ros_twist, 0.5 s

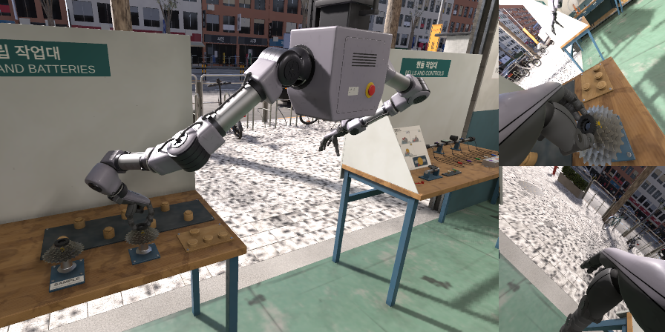R 371 -510 202, 0 0 -100, 100 0 0, 96, tips 15 -12 123, 26 105 124, 5 106 125, -16 106 122, -40 102 103. L 339 557 118, 1 0 -100, -14 99 0, 33, tips 16 -22 124, 23 -71 126, 5 -70 126, -12 -42 56, -28 -40 51. Base. Camera -620 846 666, 74 -59 -33, -62 -79 3

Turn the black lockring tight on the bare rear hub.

right_twist: {linear: {x: 0.000, y: 0.000, z: 0.000}, angular: {x: 0.00, y: 0.00, z: 0.00}}
right_gripper: {position: 0.096}
right_thumb: {thumb_x: 0.000, thumb_y: 0.000, thumb_z: 0.000}
right_index: {index_x: 0.000, index_y: 0.000, index_z: 0.000}
right_middle: {middle_x: 0.000, middle_y: 0.000, middle_z: 0.000}
right_ring: {ring_x: 0.000, ring_y: 0.000, ring_z: 0.000}
right_little: {little_x: 0.000, little_y: 0.000, little_z: 0.000}
left_twist: {linear: {x: 0.000, y: 0.000, z: 0.000}, angular: {x: 0.01, y: 0.01, z: -0.22}}
left_gripper: {position: 0.018}
left_thumb: {thumb_x: -0.003, thumb_y: 0.001, thumb_z: 0.000}
left_index: {index_x: 0.000, index_y: -0.002, index_z: 0.000}
left_middle: {middle_x: 0.000, middle_y: -0.003, middle_z: 0.001}
left_ring: {ring_x: 0.000, ring_y: -0.002, ring_z: 0.000}
left_little: {little_x: 0.000, little_y: 0.000, little_z: 0.000}
cmd_vel: {linear: {x: 0.000, y: 0.000}, angular: {z: 0.000}}
